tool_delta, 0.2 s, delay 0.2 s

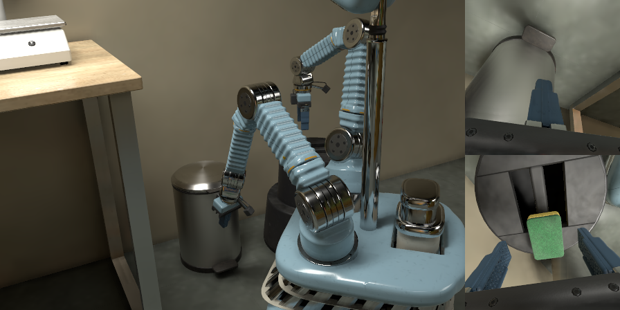R 234 622 1814, 0 100 0, 1 0 -100, 94. L -87 874 1517, -22 93 31, -76 3 -64, 0. Camera 1131, -2 38 93, 100 6 0

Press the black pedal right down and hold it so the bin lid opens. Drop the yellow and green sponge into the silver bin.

R499501500500500499500 L538486586504487516500
